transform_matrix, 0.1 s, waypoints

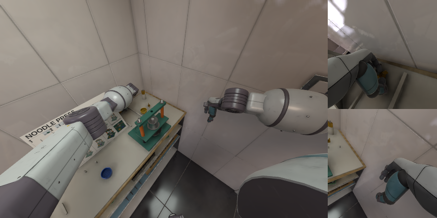R 476 -399 1033, 0 0 -100, 91 -42 0, 48, tips 21 23 153, 34 92 154, 10 92 155. L 844 175 836, -7 10 -99, 3 -99 -10, 10, tips 24 -37 133, 26 -80 135, 9 -54 93. Base. Head -15 46. Camera 121 -21 1539, 67 -18 -72, -26 -97 0
right matrix: 0.422 0.907 0.002 0.476 0.907 -0.422 -0.001 -0.399 0.000 0.003 -1.000 1.033; gripper: 0.048; thumb: 0.021 0.023 0.153; index: 0.034 0.092 0.154; middle: 0.010 0.092 0.155
left matrix: 0.997 0.030 -0.066 0.844 0.037 -0.995 0.097 0.175 -0.063 -0.099 -0.993 0.836; gripper: 0.010; thumb: 0.024 -0.037 0.133; index: 0.026 -0.080 0.135; middle: 0.009 -0.054 0.093
base: 0.000 0.000 0.000
head: -0.261 0.798

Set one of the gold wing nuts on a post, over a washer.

right matrix: 0.421 0.907 0.003 0.476 0.907 -0.421 -0.004 -0.399 -0.003 0.005 -1.000 1.033; gripper: 0.049
left matrix: 0.997 0.030 -0.066 0.844 0.037 -0.995 0.097 0.175 -0.063 -0.099 -0.993 0.835; gripper: 0.007; thumb: 0.024 -0.040 0.133; index: 0.026 -0.082 0.135; middle: 0.009 -0.054 0.094
base: 0.000 0.000 -0.001
head: -0.256 0.799
